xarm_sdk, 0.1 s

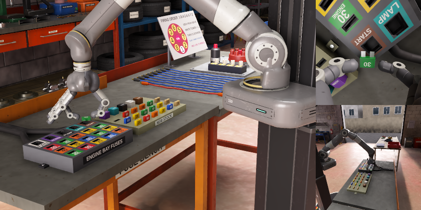R 428 -492 27, 0 0 -100, 92 -39 0, 37, tips 0 -32 157, 30 122 160, 0 29 160, -30 122 159. Base. Camera 1146 989 563, -55 -78 -29, -82 58 -2
arm.set_servo_cartesian([427.6, -491.8, 26.6, -180.0, -0.1, 67.0])
arm.set_gripper_position(209)
arm.move_thumb(0.0, -31.8, 157.5)
arm.move_index(30.3, 121.8, 159.7)
arm.move_middle(0.0, 29.0, 159.9)
arm.move_ring(-30.3, 122.4, 159.1)
base.move(0.0, 0.0, 0.0)

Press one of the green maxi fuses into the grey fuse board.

arm.set_servo_cartesian([427.7, -492.0, 36.1, -180.0, -0.1, 67.0])
arm.set_gripper_position(208)
arm.move_thumb(0.0, -32.3, 157.5)
arm.move_index(30.3, 124.8, 157.0)
arm.move_middle(0.0, 28.8, 160.0)
arm.move_ring(-30.3, 124.5, 157.2)
